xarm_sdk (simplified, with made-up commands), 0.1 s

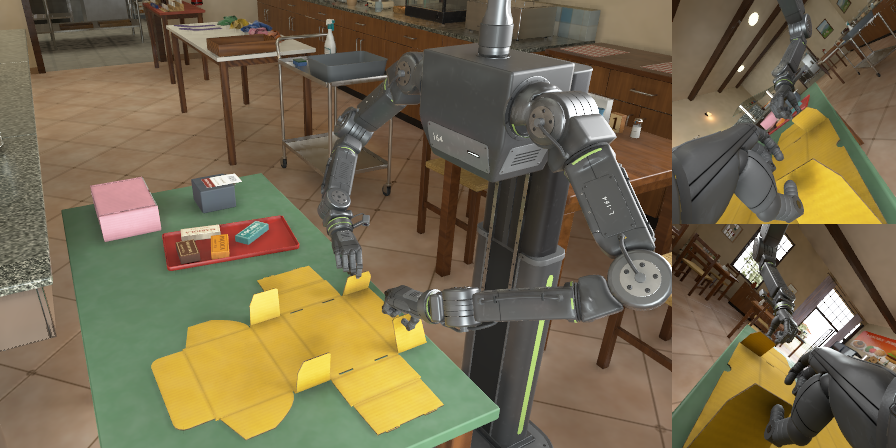R 320 -83 67, 12 43 -90, 24 87 44, 17, tips 14 18 91, 14 59 92, 5 37 62, -8 34 55, -18 33 50. L 321 84 67, 11 -42 -90, -23 87 -44, 16, tips 14 -19 91, 14 -59 91, 5 -37 62, -8 -34 56, -18 -33 50. Base. Camera 901 884 796, -43 -78 -46, -88 48 0
right.set_servo_cartesian([320.2, -83.1, 67.4, 153.8, 0.0, 164.7])
right.set_gripper_position(178)
right.move_thumb(13.6, 18.5, 91.1)
right.move_index(13.9, 59.4, 91.7)
right.move_middle(5.2, 36.6, 62.4)
right.move_ring(-8.2, 34.1, 55.4)
right.move_little(-17.8, 32.9, 50.1)
left.set_servo_cartesian([321.0, 84.2, 67.1, -154.1, 0.2, -165.1])
left.set_gripper_position(173)
left.move_thumb(13.9, -18.8, 90.8)
left.move_index(14.3, -59.1, 91.4)
left.move_middle(5.3, -36.5, 62.3)
left.move_ring(-8.3, -33.8, 55.6)
left.move_little(-17.9, -32.6, 50.0)
base.move(0.0, 0.0, 0.0)

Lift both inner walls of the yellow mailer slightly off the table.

right.set_servo_cartesian([321.6, -116.3, 78.7, 158.8, -0.1, 164.8])
right.set_gripper_position(169)
right.move_thumb(13.6, 19.1, 90.6)
right.move_index(13.9, 59.0, 91.8)
right.move_middle(5.2, 36.6, 62.7)
right.move_ring(-8.3, 34.0, 55.1)
right.move_little(-17.1, 33.0, 50.2)
left.set_servo_cartesian([322.2, 117.2, 78.9, -159.1, -0.2, -165.2])
left.set_gripper_position(167)
left.move_thumb(14.5, -19.5, 90.2)
left.move_index(14.2, -58.6, 91.3)
left.move_middle(5.3, -36.5, 62.6)
left.move_ring(-8.4, -33.5, 55.9)
left.move_little(-17.8, -32.8, 49.4)
